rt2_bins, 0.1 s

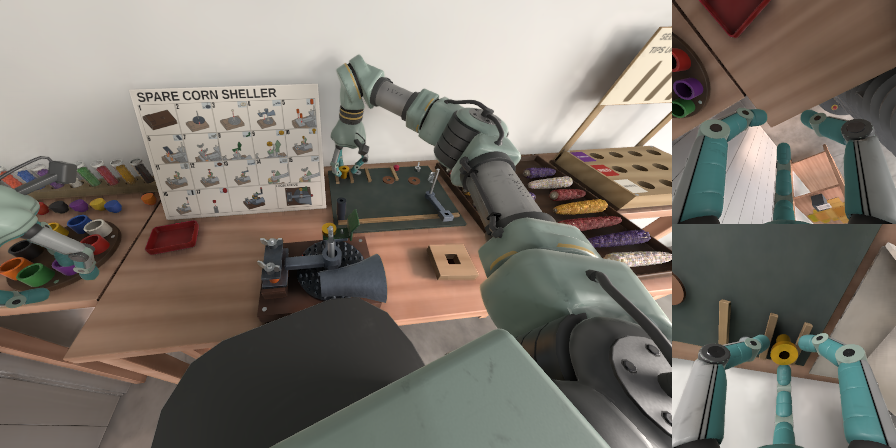R 638 -276 43, 8 5 -100, 49 87 8, 38, tips 0 -27 147, 24 14 147, -23 13 147. L 395 267 148, 1 0 -100, -27 -96 -1, 45, tips 0 30 146, 27 -15 147, -26 -16 146. Base. Head -22 47. Camera 99 -30 430, 63 -26 -73, -37 -93 0

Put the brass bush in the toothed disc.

0 128 128 128 128 128 128 204 128 129 128 127 127 128 129 127 128 128 128 128 128 128 128 174 128 128 128 128 128 128 128 128 128 128 128 128 128 128
